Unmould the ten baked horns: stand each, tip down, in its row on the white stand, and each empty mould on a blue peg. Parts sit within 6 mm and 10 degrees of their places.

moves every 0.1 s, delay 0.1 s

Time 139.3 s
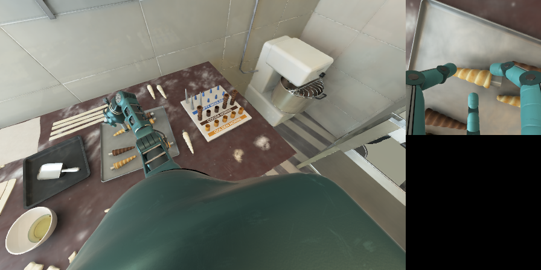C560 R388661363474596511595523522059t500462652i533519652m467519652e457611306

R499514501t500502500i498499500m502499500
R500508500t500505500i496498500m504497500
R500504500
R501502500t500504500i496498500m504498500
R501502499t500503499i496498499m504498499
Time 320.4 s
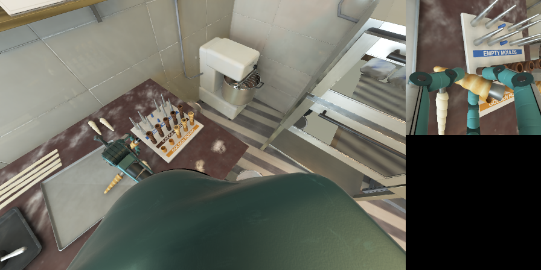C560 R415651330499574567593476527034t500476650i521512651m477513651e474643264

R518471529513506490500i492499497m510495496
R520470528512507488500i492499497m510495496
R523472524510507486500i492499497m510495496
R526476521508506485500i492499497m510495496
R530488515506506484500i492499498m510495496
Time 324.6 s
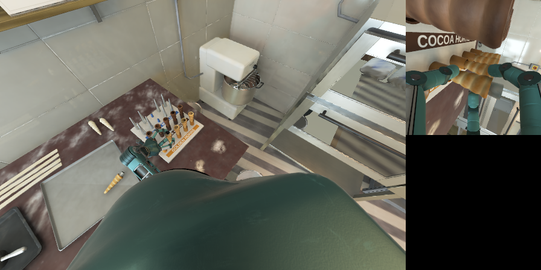C560 R454666346555537575549413506053t500466652i530517652m470517652e480645262

R495493494t500499500
R489486488t500502500i499499500m502499500
R487481484501501502500t500505500i497498500m504498500
R487480484503502504500
R491483489506504508500t500504500i497498500m504498500
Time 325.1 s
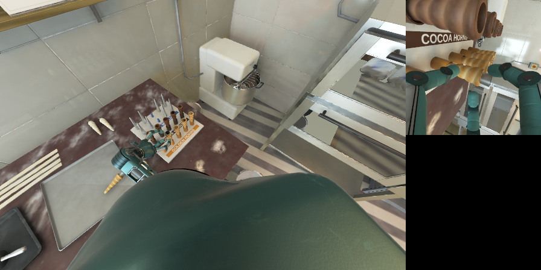C560 R450659340555537575551414505049t500468652i529517652m472516652e478645262

R495488495508506511500t500501500i500500501m501500500
R500493499509507512500t500504499i496498499m504497499
R502494500509507513500t500501500i499499500m501499500
R503495500509506513500t500501500i498499500m502499500
R504495500509506513500t500504499i494497499m506497499
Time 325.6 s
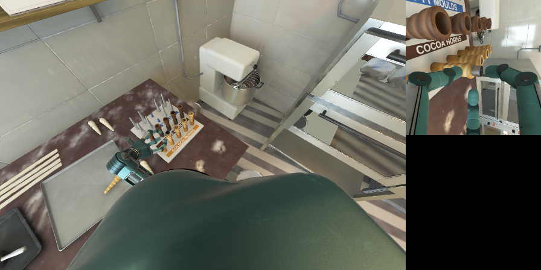C560 R448654338555537575568428486041t500472652i526515652m475514652e479645260

R506495501510507513500t500499501i500500501m499500501
R507495504509507513500t500498501m498501501
R508496508509506512500
R510498511508505510500t500499500
R511501513505503506500
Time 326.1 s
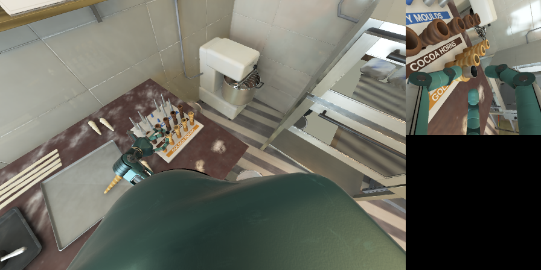C560 R452652341555538574579449467041t500471653i525515653m475514653e483646257

R510502513502501503500
R506501508501500501500
R502500503
hold
hold
R502502502t500506500i495497500m505497500
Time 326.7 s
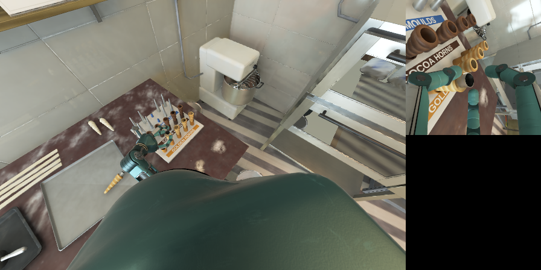C560 R455652345555538575581454464042t500471653i526515653m475514653e485647257

R503503505t500511500i490494500m510494500
Rt500503499i496498499m504498499
Rt500506498i491495497m508495497
R500500500t500501500i496498500m501500500
Rt500502499i498499499m503498499
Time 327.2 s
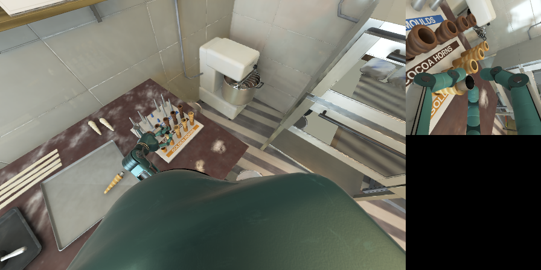C560 R456653346555538575581454464024t500478652i516510651m482510652e486647257

Rt500505498i496498498m507496497
Rt500508496i492495495m512493494
Rt500508497m510494495
hold
R500499500i499499500
